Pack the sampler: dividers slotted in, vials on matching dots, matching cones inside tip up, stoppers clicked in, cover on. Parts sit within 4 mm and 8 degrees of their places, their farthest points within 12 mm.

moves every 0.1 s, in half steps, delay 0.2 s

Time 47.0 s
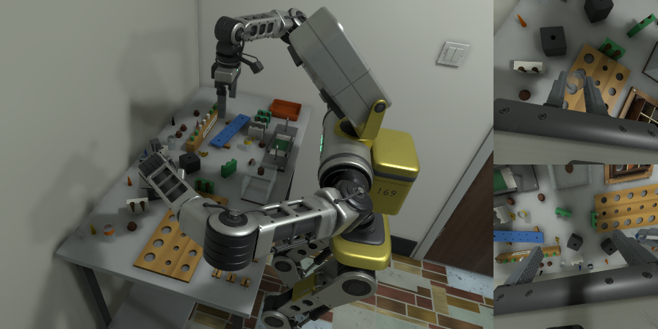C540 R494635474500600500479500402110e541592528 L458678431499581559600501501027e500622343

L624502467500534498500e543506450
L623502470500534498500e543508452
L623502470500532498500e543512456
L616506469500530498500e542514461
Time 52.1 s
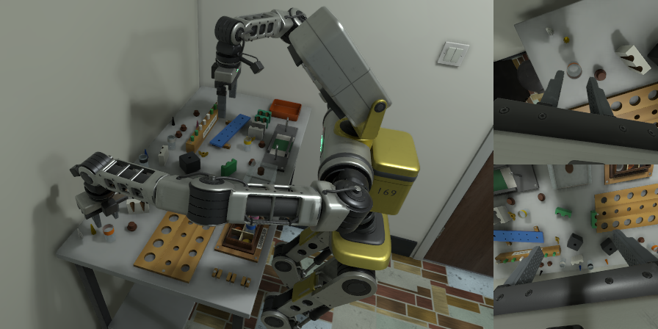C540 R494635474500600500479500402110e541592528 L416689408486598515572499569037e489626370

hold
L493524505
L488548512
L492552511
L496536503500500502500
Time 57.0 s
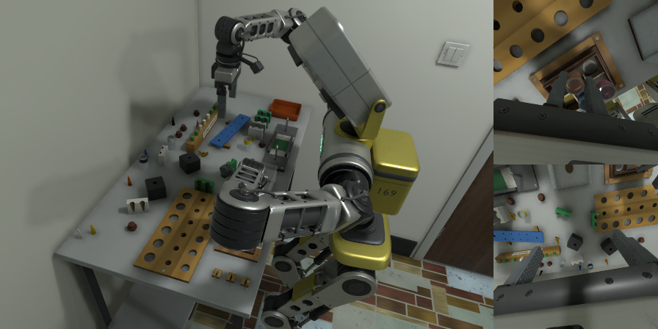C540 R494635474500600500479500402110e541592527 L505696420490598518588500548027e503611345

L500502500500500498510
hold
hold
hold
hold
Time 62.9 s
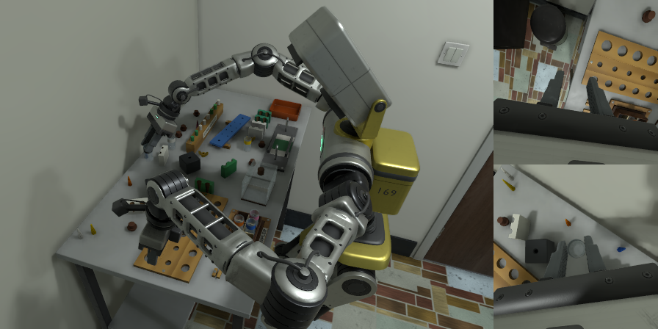C540 R430680477449581470448499586028e520618520 L459671369480598504522500598037e524622319

R586494417498492500500e521454492
R588498417498492498500e515460483
R588500417500492498500e514458473
R588500417500492498500e511462468
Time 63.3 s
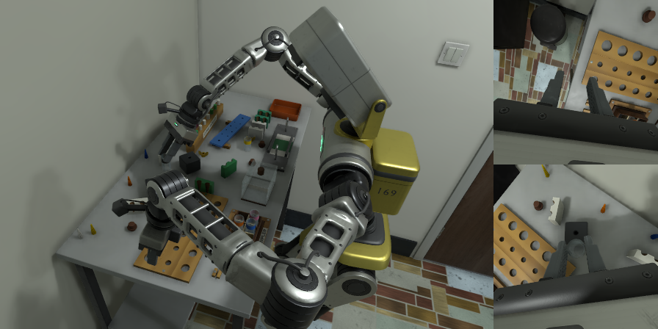C540 R448677460451580467443500583028e526604519 L459671369480598504522500598037e524622319

R586500419500494498500e511460458
R586500419500494500500e507470458
R588500417500492500500
R586500417498492498500
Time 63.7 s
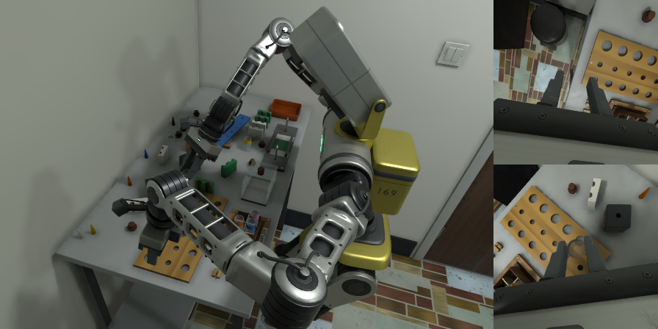C540 R467677442453581464439500579028e529595512 L459671369480598504522500598037e524622319

R586500419500494498500
R586502419500494500500
R581508424500494500500
R572514431498494498500e497500444
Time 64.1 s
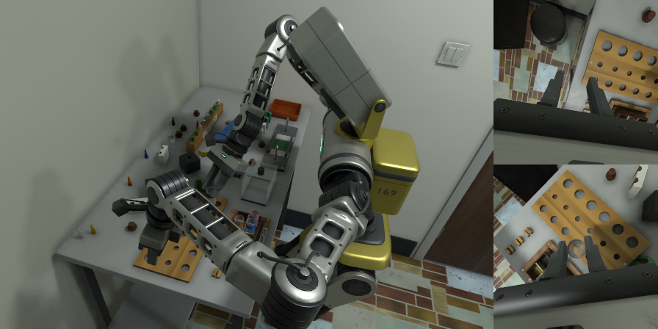C540 R486677424455581462435499576028e531589500 L459671369480598504522500598037e524622319

R558524446498494498500
R540534461
R523536480500498500500
R509530492500498500500
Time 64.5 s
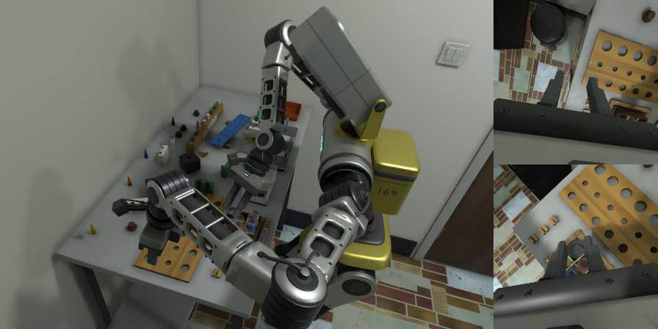C540 R501681410457581460431500573028e530589488 L459671369480598504522500598037e524622319

R502516500
R500506500
hold
hold
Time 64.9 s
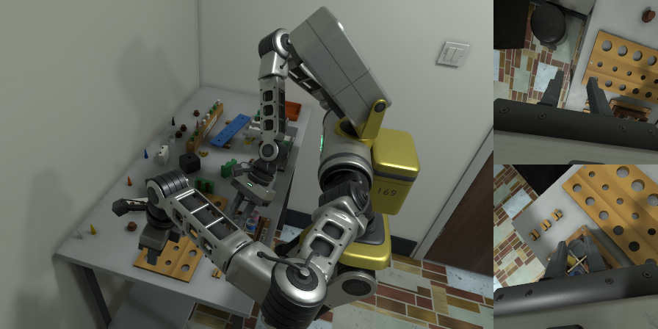C540 R502686408458581459431500572028e526593485 L459671369480598504522500598037e524622319

R498510500
R498520500e493512493
R500528500
R500530500
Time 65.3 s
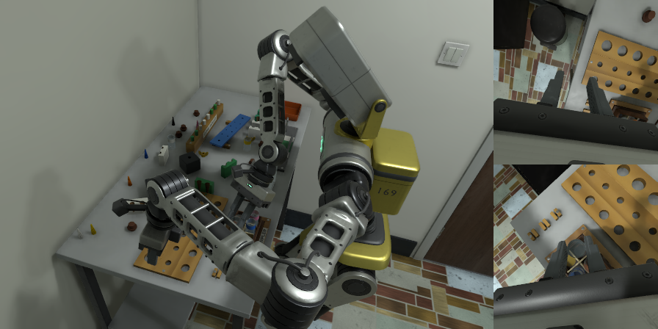C540 R502688408458581459431500572028e526594485 L459671369480598504522500598037e525622319

R500528500
R500522500e482526503
R500512500e488518504
R500504500
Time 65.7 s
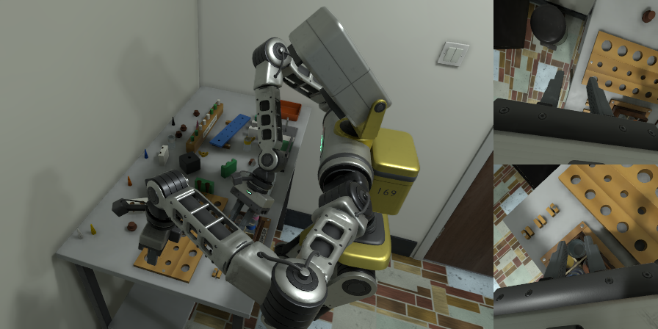C540 R502694408458581459431500572028e523599483 L459671369480598504522500598037e525622319

hold
R500500500
R500500500500500500510
hold
hold
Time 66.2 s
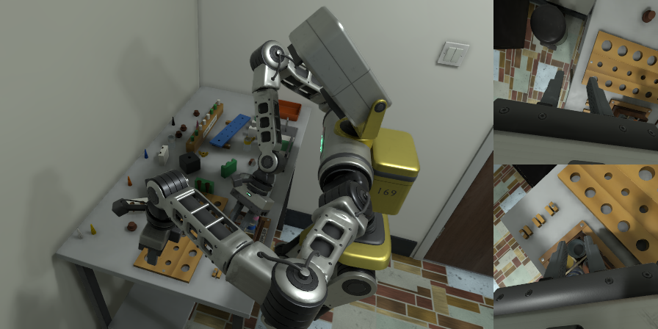C540 R502695408458581459431500572028e521602484 L459671369480598504522500598037e525622319

hold
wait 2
R495474507502500500500
R489454520502500498500
R474460551503500495500e529452542
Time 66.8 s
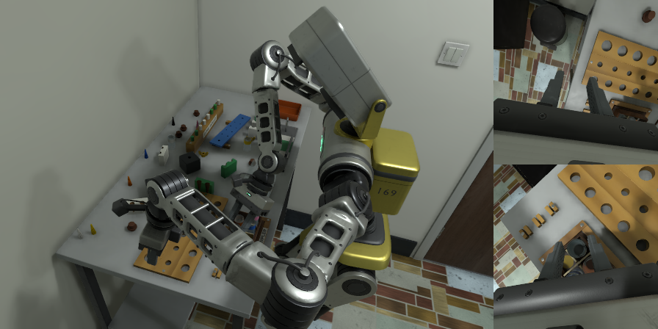C540 R502694408458581459431500572038e521602484 L459671369480598504522500598037e524622319

R460482579507500493500e527460552
R449496598507500493500e526470557
R444500602507500493500e522482561
R442500605509500492500e510508584
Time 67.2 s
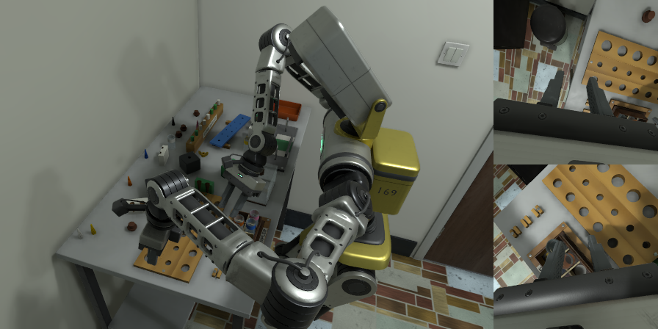C540 R496687421461584462431500572038e527593492 L459671369480598504522500598037e525622319

R443502607509500492500e502530599
R445504608509500490500e502542601 L498500500500498500500
R447504606509498490500e505546594
R447504606509498492500 L500500500
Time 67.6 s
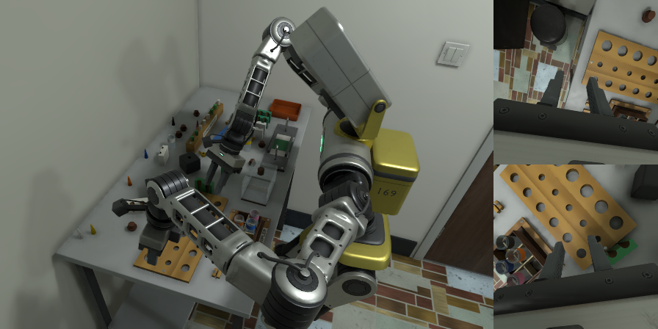C540 R483688444466588467431500573038e529594510 L459671369480598504522500598037e525623319

R445502606509498492500
R445502606509500492500
R445502606509500492500
R443502607509498492500
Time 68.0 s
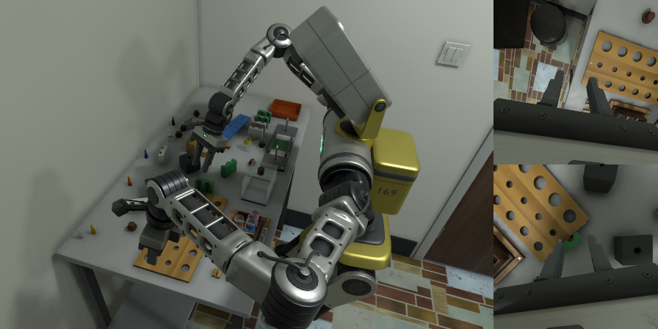C540 R471688468472592472431501572038e531604528 L459671369480598504521500598037e524622319

R443502607509498492500
R445502606509500492500
R444502604509500492500
R448502600509500494500
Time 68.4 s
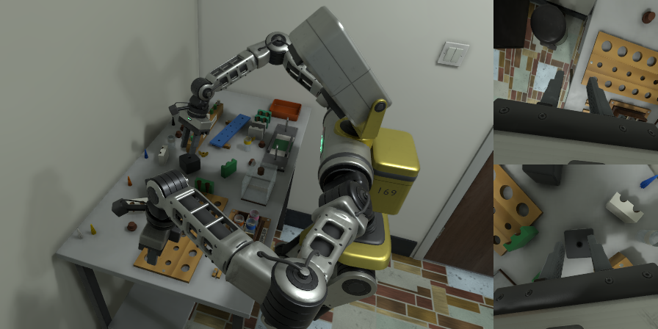C540 R459689491478595478430501572038e532613536 L459671369480598504521500598037e524622319

R450502591507500495500
R458500578507500495500
R466502564505500495500
R473500547504500497500
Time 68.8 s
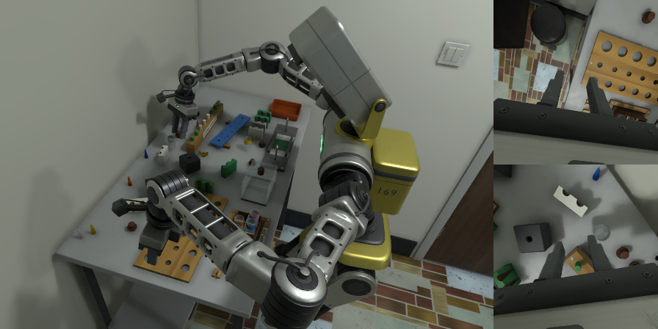C540 R448689512483597482430501572038e528621534 L459671369480598504521500598037e524622319

R481500533504500499500
R491500518
hold
hold
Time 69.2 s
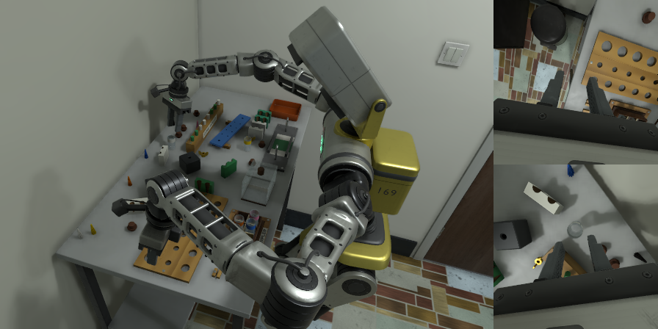C540 R443689521485598485430501572038e523626529 L459671369480598504521500598037e524622319

R492516491500502500500
R487532484
R491540485
R497538494
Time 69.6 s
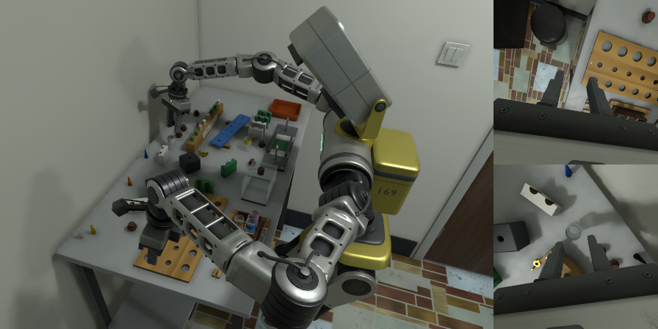C540 R442692520485598485431500572038e522627528 L459670369480598504521500598037e524622319

R500532500
R500522500
R498510500
hold
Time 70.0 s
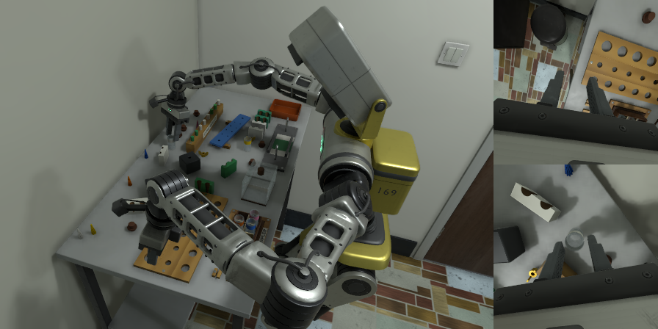C540 R441699519485598485431500572038e521632526 L459671369480598504521500598037e524622319

R500500500
hold
R500500500500500500487
hold
hold
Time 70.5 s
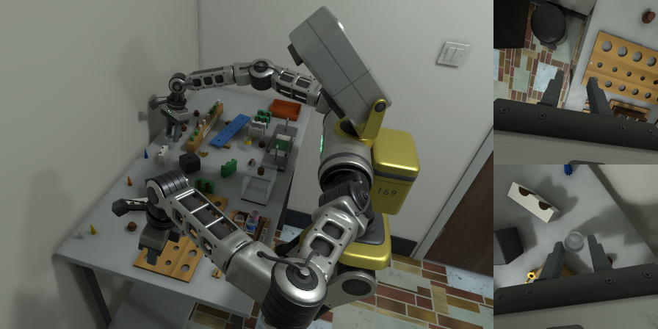C540 R441700519485598485431500572038e520633526 L459671369480598504521500598037e524622319

hold
R500500500500500500497
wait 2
R502474498500496500500
R505448493500488500500
R515430481500480500500e513450508
R528428463500474500500
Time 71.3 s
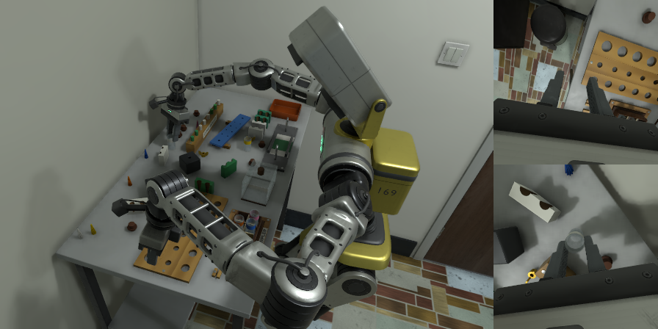C540 R441698519485598485430500571027e521632526 L459671369480598504521500598037e524622319

R545436440500470500500
R558450420500466500500
R566468410500464500500
R570482405500464500500
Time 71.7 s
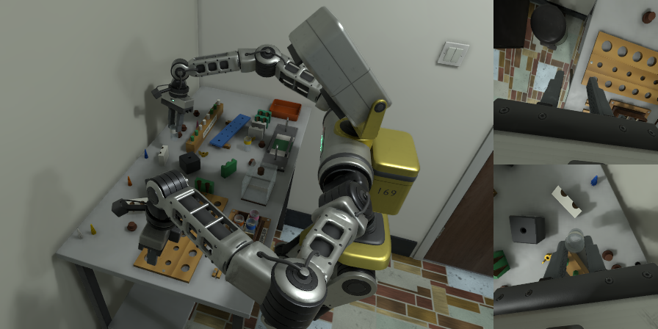C540 R447683511488598483418500557027e525620530 L459671369480598504521500598037e524622319

R571494403500464498500
R571498401500466498500
R569500402500466500500
R569500403500464500500e497480482
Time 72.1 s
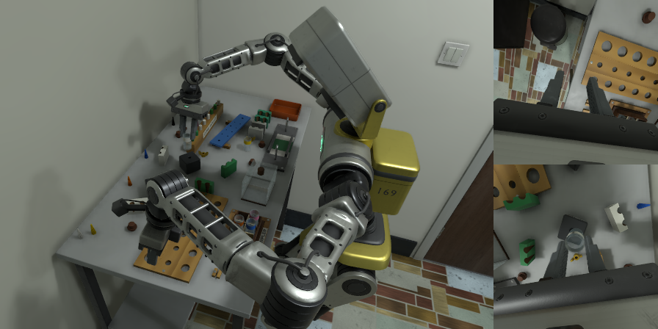C540 R462678491493598481406500533027e530613533 L459671369480598504521500598037e524622319

R572500405500464498500e492480475
R571500403498464498500e489482469
R569500403498464498500
R569500403500464500500
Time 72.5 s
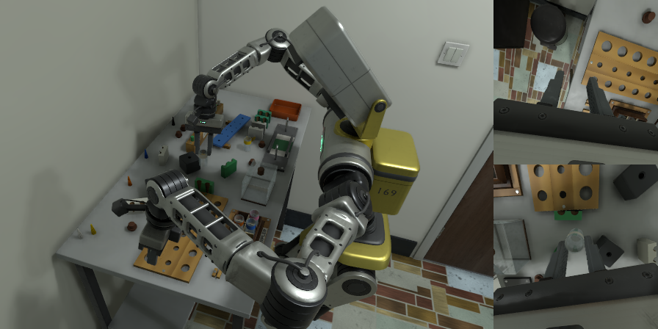C540 R478678469498598480400499507027e529608529 L459670369480598504521500598037e524622319

R570500405500466500500
R570500405500466500500
R564506410500468498500
R558514420498470498500
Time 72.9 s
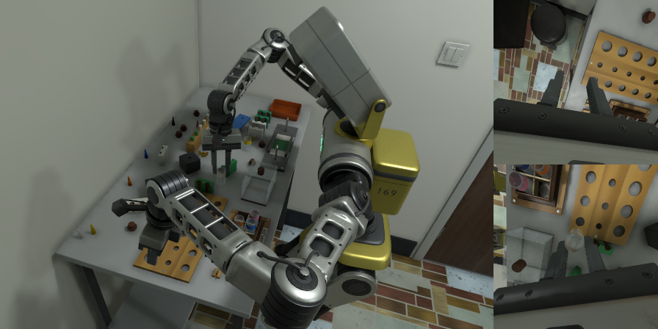C540 R493679448504598480402500480027e525605520 L459671369480598504521500598037e524622319

R546524438498474498500
R533534456500480500500e483512458
R518534475500486500500e489510471
R507530491500492500500
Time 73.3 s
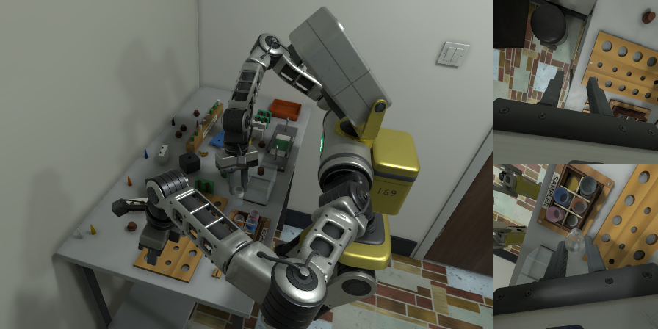C540 R506682431509598481409500459027e520606508 L459671369480598504521500598037e524622319

R500518498498496500500
hold
hold
hold
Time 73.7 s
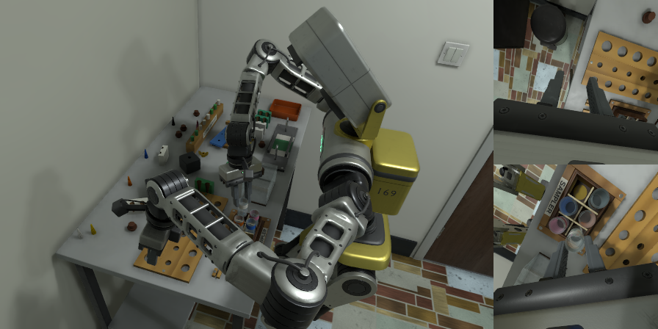C540 R508688428510598482412500452027e519609503 L459671369480598504521500598037e524622319

R500510502
R502520502
R502528500
R500530500
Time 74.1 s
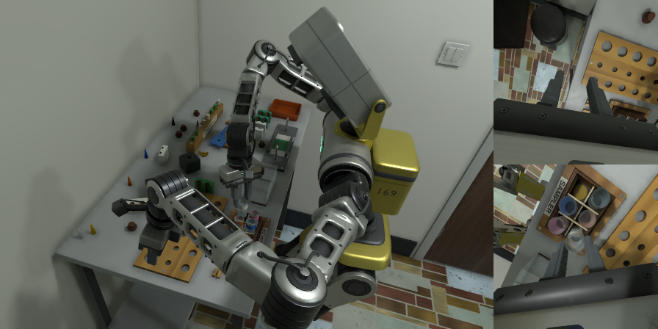C540 R508689428510598482412500452027e518609504 L459671369480598504521500598037e524622319

R500528500
R500522500
R500514500
hold
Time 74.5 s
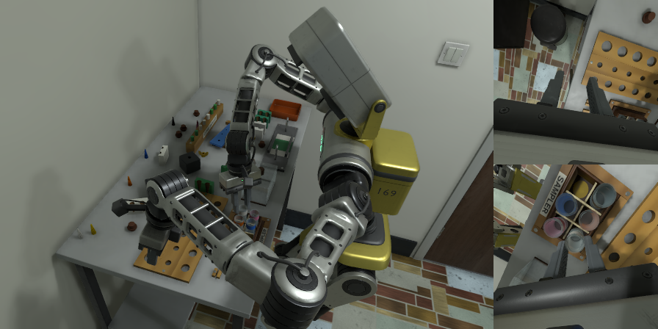C540 R508695428510598482412500452027e517612503 L459671369480598504521500598037e524622319

hold
hold
R500500500500500500510
hold
hold
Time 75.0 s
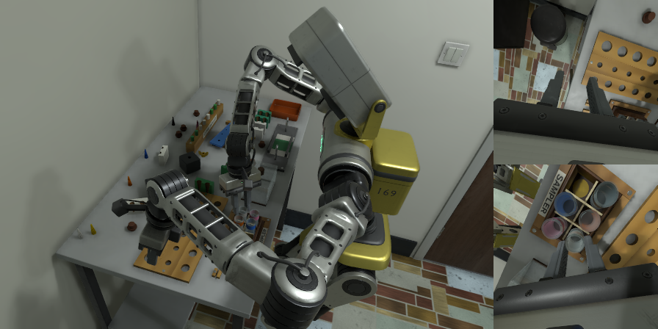C540 R508696428510598482412500452027e517613502 L459671369480598504521500598037e524622319

hold
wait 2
R500470502
R500440510
R501432540
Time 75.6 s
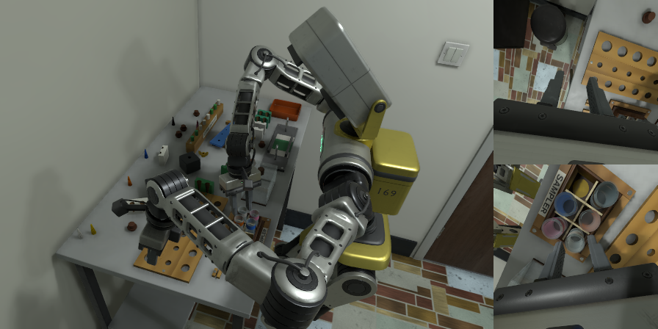C540 R508696428510598482412500452037e517613502 L459671369480598504521500598037e524622319

R504442572e534468571
R504462599e543478590
R505482615e551492601
R506494621
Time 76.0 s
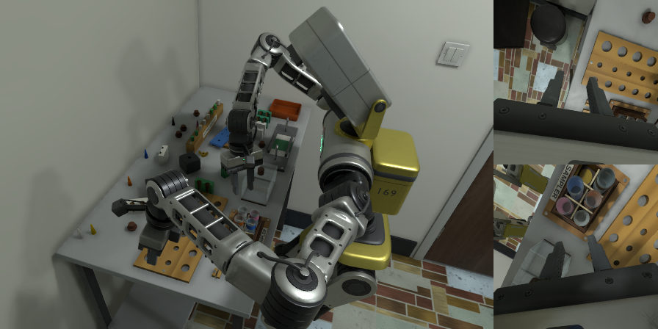C540 R508682439509598481412499452037e522607512 L459670369480598504521500598037e524622319

R506500623
R506502623
R504502623
R504502623e581522574
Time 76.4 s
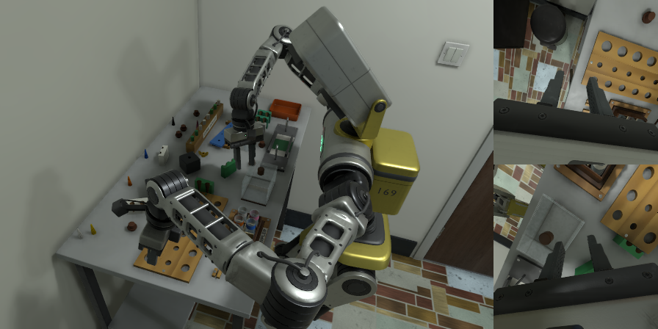C540 R510681465510598481412499452037e534607535 L459671369480598504521500598037e524622319

R504502625e583522563
R504500625
R504502623
R503504617
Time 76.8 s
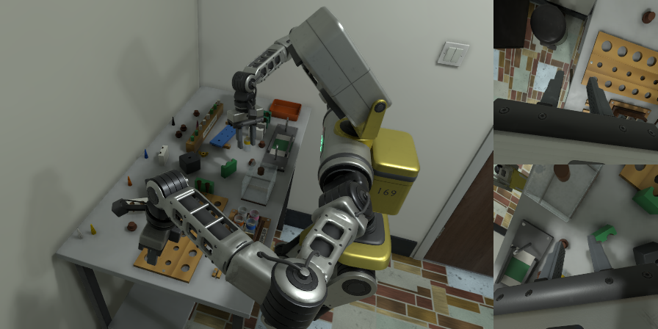C540 R511681492510598481412499452037e552613552 L459671369480598504521500598037e524622319

R504510609
R502522589e543522517
R501530567
R501532540
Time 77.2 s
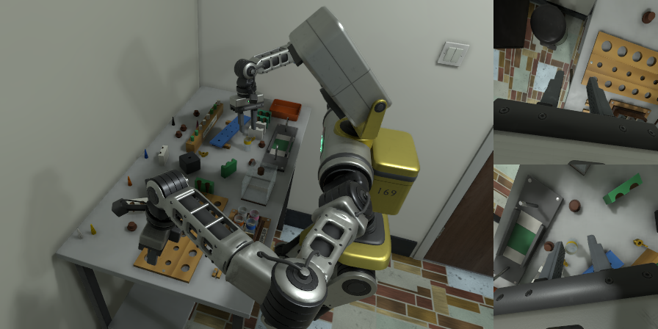C540 R512682516510598481412499452037e568621561 L459670369480598504521500598037e524622319

R501530518
R499518506
hold
hold
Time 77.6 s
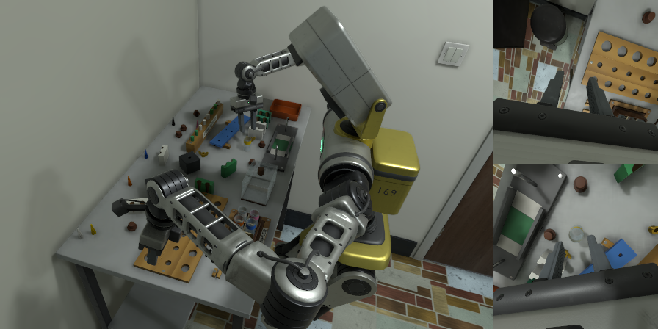C540 R512689523510598481412500452037e572624562 L459671369480598504521500598037e524622319

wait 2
R506516487
R511530478
R510538484e494518501
R503536493e496520503
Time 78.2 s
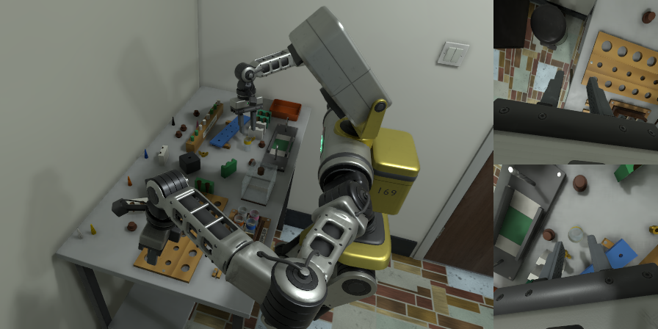C540 R512690522510598482412500452037e572625562 L459671369480598504521500598037e524622319

R502530498500502500500
R500522500
hold
hold
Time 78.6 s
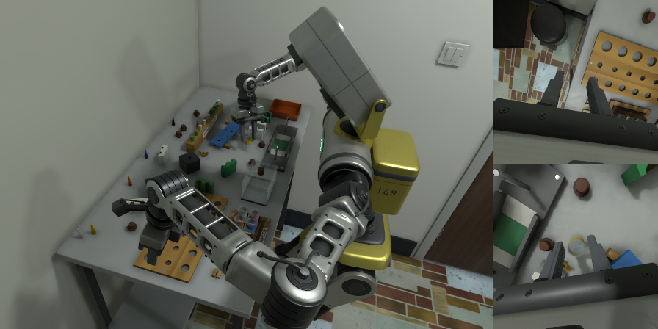C540 R514698520510598482412500452037e571628563 L459670369480598504521500598037e524622319

R500500500
hold
R500500500500500500488
hold
hold
